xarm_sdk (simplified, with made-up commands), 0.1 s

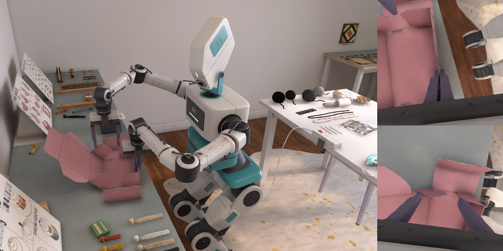R 533 -148 95, -1 1 -100, -99 11 1, 96. L 428 21 44, -3 -26 -97, -99 13 -1, 3. Base. Camera 717 1238 907, -36 -81 -46, -92 38 4
right.set_servo_cartesian([533.3, -148.3, 94.6, 179.3, 0.4, -96.5])
right.set_gripper_position(641)
left.set_servo_cartesian([428.1, 20.6, 43.6, -179.6, -15.1, -97.8])
left.set_gripper_position(18)
base.move(0.0, 0.0, 0.0)

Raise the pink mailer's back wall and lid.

right.set_servo_cartesian([507.6, -146.3, 89.6, 177.1, 0.3, -96.5])
right.set_gripper_position(634)
left.set_servo_cartesian([428.8, 21.2, 33.7, -180.1, -15.0, -96.2])
left.set_gripper_position(3)
